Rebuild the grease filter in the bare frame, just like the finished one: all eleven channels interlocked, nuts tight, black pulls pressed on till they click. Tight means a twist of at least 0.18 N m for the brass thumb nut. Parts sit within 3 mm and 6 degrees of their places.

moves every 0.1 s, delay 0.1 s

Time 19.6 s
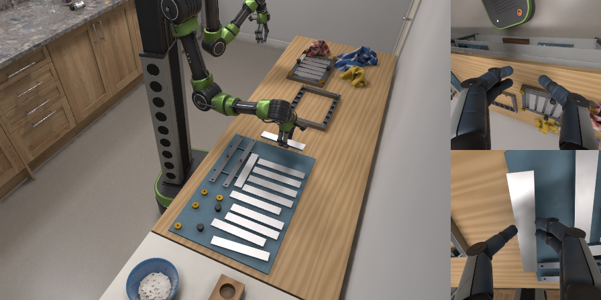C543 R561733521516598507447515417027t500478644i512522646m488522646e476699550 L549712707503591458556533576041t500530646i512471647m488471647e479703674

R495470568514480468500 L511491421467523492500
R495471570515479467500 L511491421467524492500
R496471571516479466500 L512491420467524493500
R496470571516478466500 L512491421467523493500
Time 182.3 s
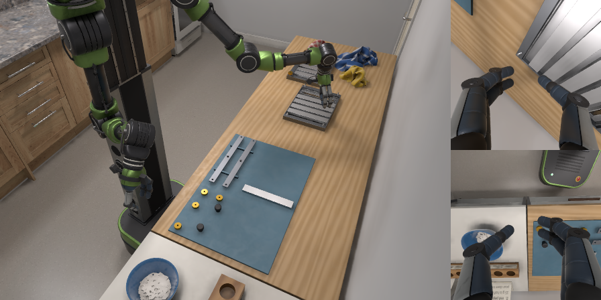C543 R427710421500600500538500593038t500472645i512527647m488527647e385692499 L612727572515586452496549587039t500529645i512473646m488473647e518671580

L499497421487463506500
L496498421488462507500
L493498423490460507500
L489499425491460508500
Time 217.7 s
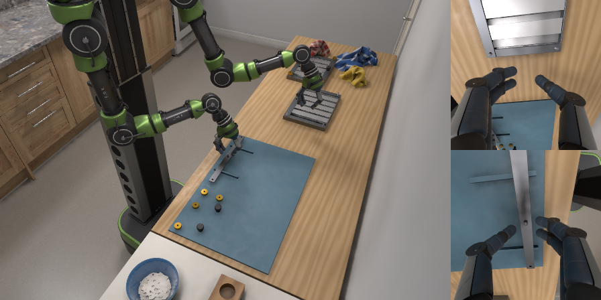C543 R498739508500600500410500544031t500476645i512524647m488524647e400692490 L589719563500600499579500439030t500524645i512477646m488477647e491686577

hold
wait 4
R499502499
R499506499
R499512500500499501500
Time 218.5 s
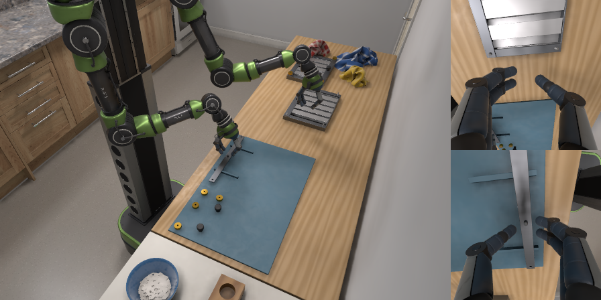C543 R498739508500600500410500544031t500476645i512524647m488524647e399693490 L589719563500600499579500439030t500524645i512477646m488477647e491686577

R499516500
R499517500
R499515500
R498511500
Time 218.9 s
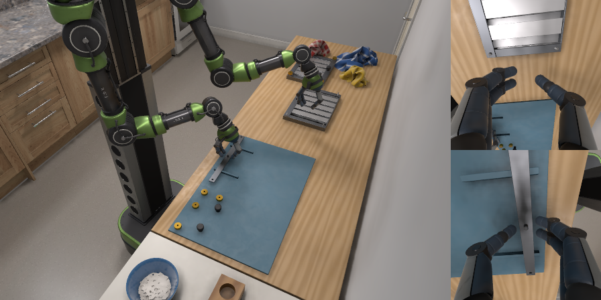C543 R498744508499600500410499543031t500476645i512524647m488524647e400692490 L589719563500600499579500439030t500524645i512477646m488477647e491686577

R498507500
hold
hold
hold
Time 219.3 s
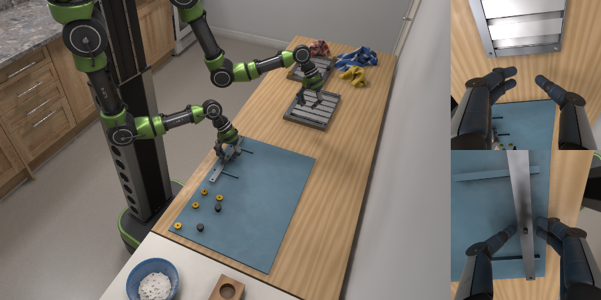C543 R498746508499600500410499543031t500476645i512524647m488524647e399693490 L589719563500600499579500439030t500524645i512477646m488477647e491686577

Rt500504500i500495500m500495500
Rt500505500i500494500m500494500
Rt500505500i500494500m500494500
Rt500505500i500494500m500494500
Rt500499500i500497500m500494500
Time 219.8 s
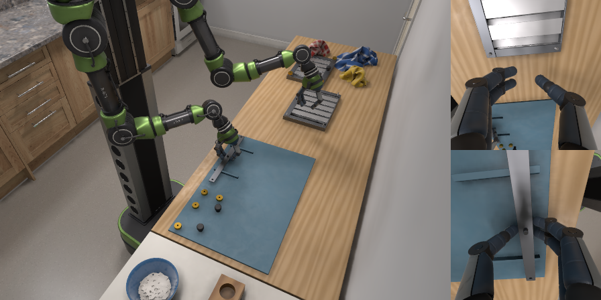C543 R498746508499600500410499543022t500480646i512519647m488519647e399693490 L589719563500600499579500439030t500524645i512477646m488477647e491686577

Rt500505498i500495498m500495498
Rt500512495i500491496m500491496
Rt500518493i500488495m500489495
hold
Rm500488496
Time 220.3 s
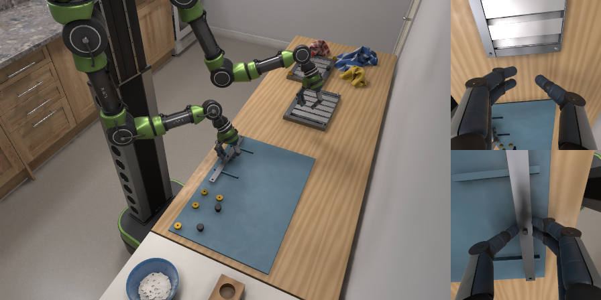C543 R498747508499600500410499543019t500481645i512517646m488517647e399693490 L589719563500600499579500439030t500524645i512477646m488477647e491686577

hold
Rt500515494m500488495
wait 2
R499498500
R499496500
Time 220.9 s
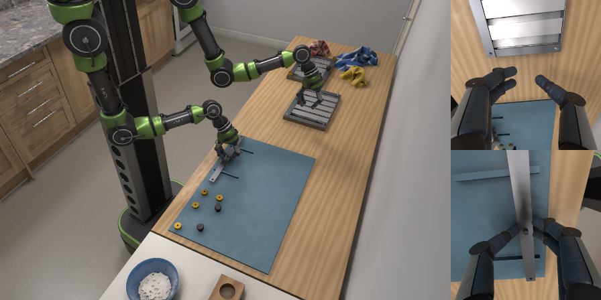C543 R498747508499600500410499543018t500481645i512517647m488517646e399693490 L589719563500600499579500439030t500524645i512477646m488477647e491686577

R499490499
R499484498
R501477492500502500500
R504471483500504500500
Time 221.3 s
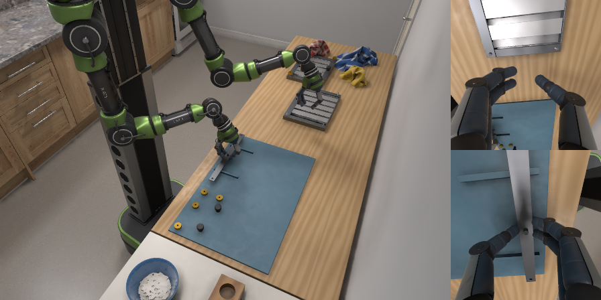C543 R498744508499600500410499543018t500481645i512517647m488517646e399693490 L589719563500600499579500439030t500524645i512477646m488477647e491686577

R508468469500506500500
R512467457500508500500
R516471444500511500500
R519475435500513500500
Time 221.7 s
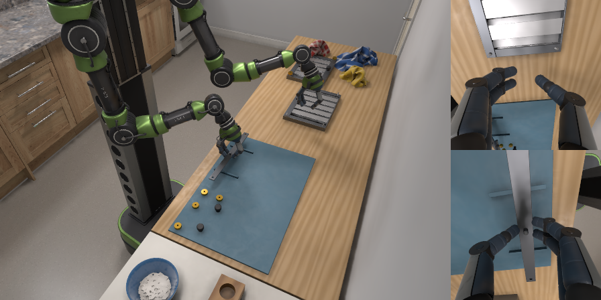C543 R501734498499600500413499549018t500481645i512517647m488517646e401692490 L589719563500600499579500439030t500524645i512477646m488477647e491686577

R520481430500514500500
R520486427499514500500
R520491426499514500500
R521494425499515499500
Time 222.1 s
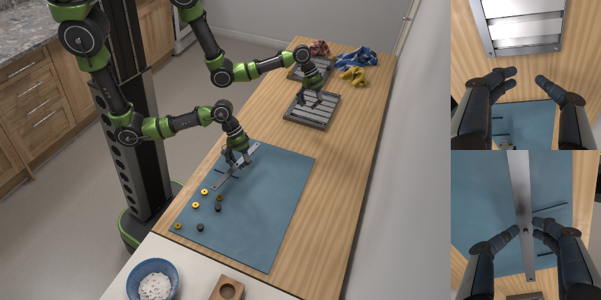C543 R507729477499600501421499561018t500482645i512517647m488517646e408692488 L589719563500600499579500439030t500524645i512477646m488477647e491686577

R521497425499515499500
R521498424499515500500
R521499424499515500500
R521499424499515500500
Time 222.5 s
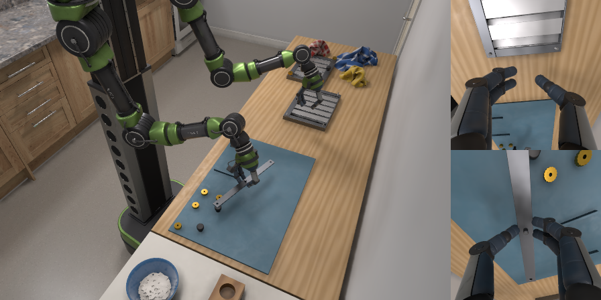C543 R514728454499600501432499573018t500482645i512517647m488517646e418689484 L589719563500600499579500439030t500524645i512477646m488477647e491686577

R521499425499515500500
R521499425499515499500
R521498425499514499500
R520497426499514499500
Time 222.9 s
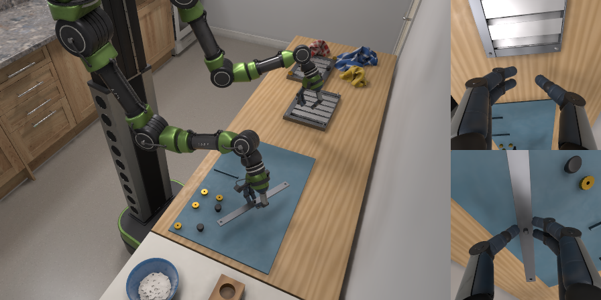C543 R521728431499600501444499583018t500482645i512517647m488517646e430685475 L589719563500600499579500439030t500524645i512477646m488477647e491687577

R519495432499513499500
R516495440499512500500
R512495454499509500500
R508495468499506500500
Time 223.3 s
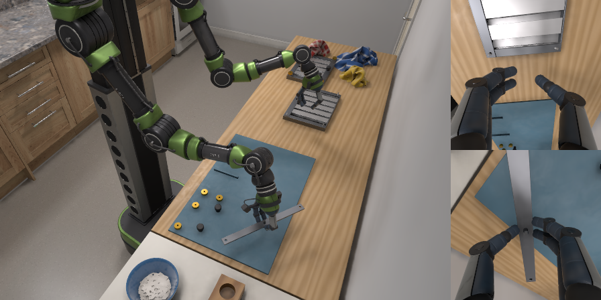C543 R528727410499600500456499590018t500482645i512517647m488517646e441676465 L589719563500600499579500439030t500524645i512477646m488477647e491687577

R504496483
R501497492500502499500
hold
hold
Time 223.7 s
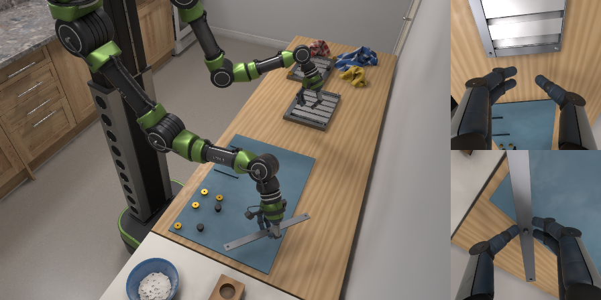C543 R529727404499600500460499592018t500482645i512517647m488517646e446672460 L589719563500600499579500439030t500524645i512477646m488477647e491687577

hold
B500501501
B500507508
B498519522
R500498502499500500500 B497533537
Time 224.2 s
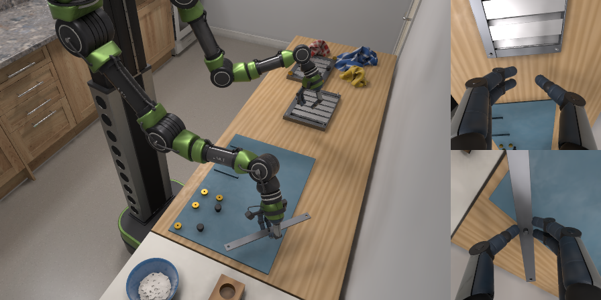C543 R531727405500600501460499592018t500482645i512517647m488517646e447672461 L589719565500600500580500439030t500524645i512477646m488477647e491687578

R502497506 B495545550
B494553559
B493557564
B493556563
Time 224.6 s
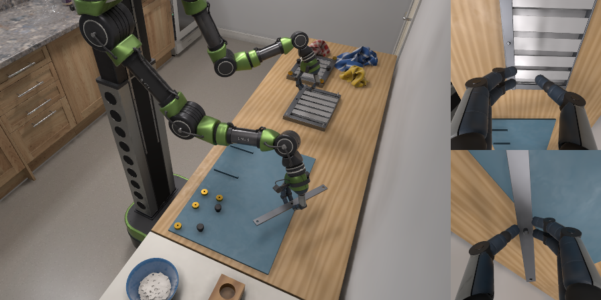C543 R557727437500600500448500585018t500482645i512517647m488517646e466672482 L593719604500600500587500451030t500524645i512477646m488477647e494686604

B494550558
B495541548
B497530535
B498516519
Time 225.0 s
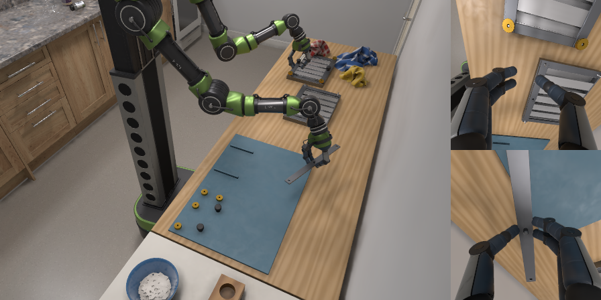C543 R582726484500600499434500575018t500482645i512517647m488517646e485672511 L590719654500600499594500466030t500524645i512477646m488477647e492687636

B500508510
B504513516
Rt500514495i500487495 B508527532
B510540548
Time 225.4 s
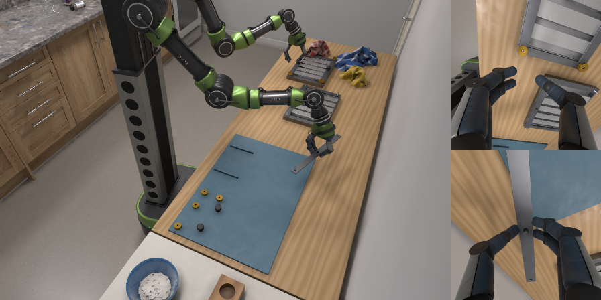C543 R588727495500600500431500572018t500482645i512517647m488517646e490672520 L587718666500600500596500471030t500524645i512477646m488477647e491687645

B512550559
B513556565
B513557566
B511552562
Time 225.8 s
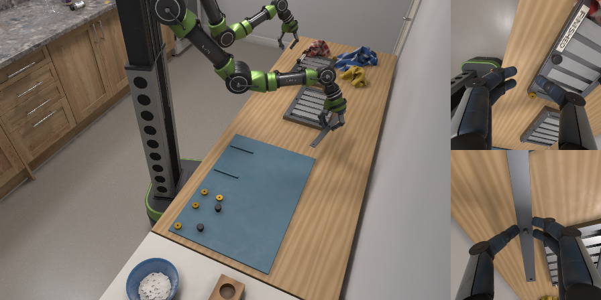C543 R611727542500600500420500560018t500481645i512517646m488517646e509672549 L582720710500600499599500486030t500524645i512477646m488477647e491686673

B510544553
B508533541
B505520525
hold
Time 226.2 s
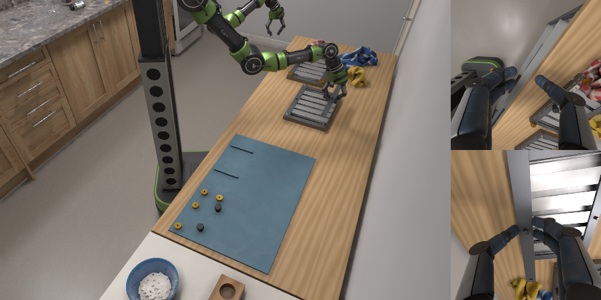C543 R623726589500600499412500547018t500481645i512517646m488517646e522672580 L569719750500600499600500502030t500524645i512477646m488477647e484687699

hold
hold
hold
hold
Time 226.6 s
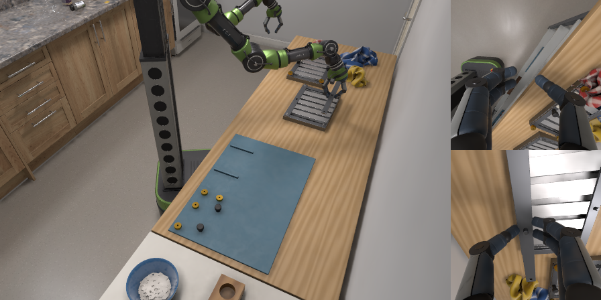C543 R624727592500600500411500545018t500481645i512517646m488517646e523672583 L567718752500600500600500503030t500524645i512477646m488477647e484687702

hold
hold
hold
hold
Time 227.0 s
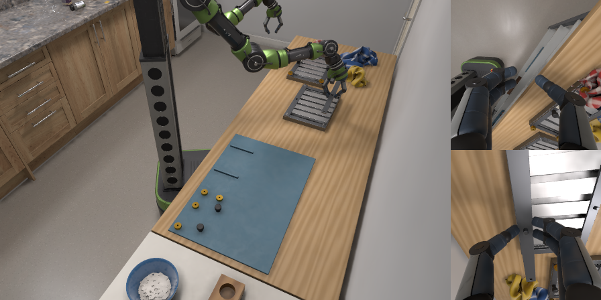C543 R624727593500600499411500545018t500481645i512517646m488517646e524672583 L567719754500600499600500504030t500524645i512477646m488477647e484687702

hold
hold
hold
hold
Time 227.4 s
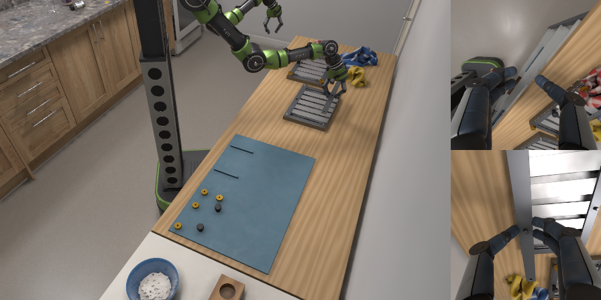C543 R624727593500600500411500545018t500481645i512517646m488517646e523672583 L567719753500600500600500503030t500524645i512477646m488477647e484687702

R498505499
R498511499
R497521498
R497527498
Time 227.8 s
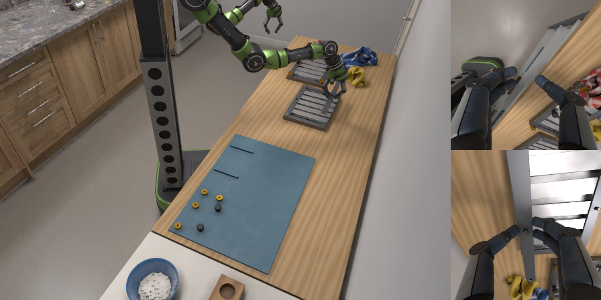C543 R624728593500600500411500545018t500481645i512517646m488517646e523672583 L567719753500600499600500503030t500524645i512477646m488477647e484687702

R496527498
R497523499
R497515499
hold
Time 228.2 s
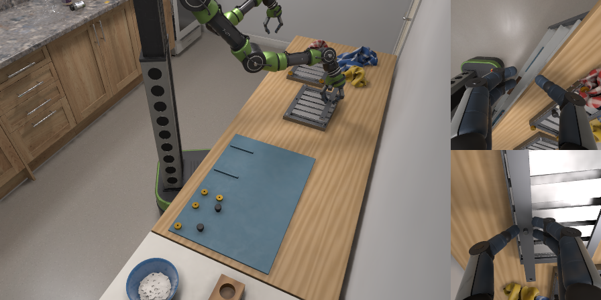C543 R623736593500600500411500545018t500481645i512517646m488517646e523672583 L567719753500600499600500503030t500524645i512477646m488477647e484687702

hold
hold
hold
R501500498500501500500
R503501497
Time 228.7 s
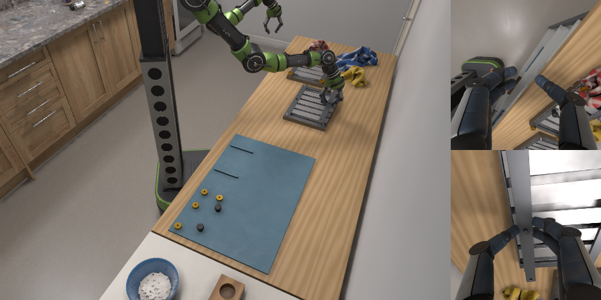C543 R623738593500600500411500545018t500481645i512517646m488517646e523672583 L567719753500600499600500503030t500524645i512477646m488477647e484687702

R506502495500502501500
R508503494500502501500
R507503494
R504504496500500501500
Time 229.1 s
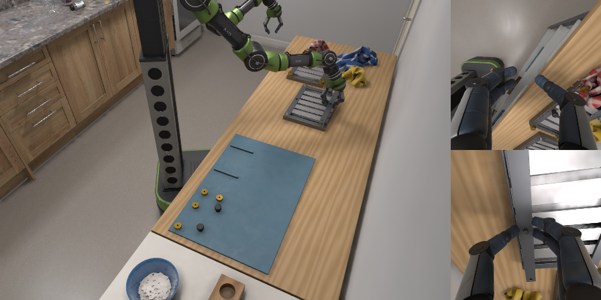C543 R625739592499600499412499547018t500481645i512517646m488517646e526670583 L567719753500600499600500503030t500524645i512477646m488477647e484687702

R501503498
hold
R499501499
hold
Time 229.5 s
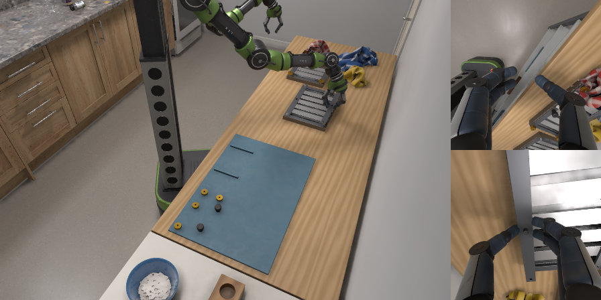C543 R626741591498600499412499547018t500481645i512517646m488517646e528668583 L568719753500600499600500503030t500524645i512477646m488477647e484687702

hold
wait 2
R498499499500499500500
hold
R497500500
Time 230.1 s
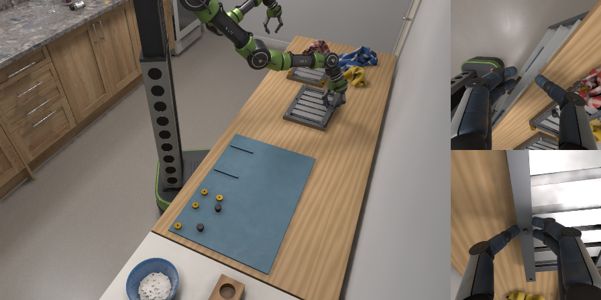C543 R626741591498600499412499547018t500481645i512517646m488517646e528668583 L567719753500600499600500503030t500524645i512477646m488477647e484687702

R498501500
hold
R500501500
R500500499
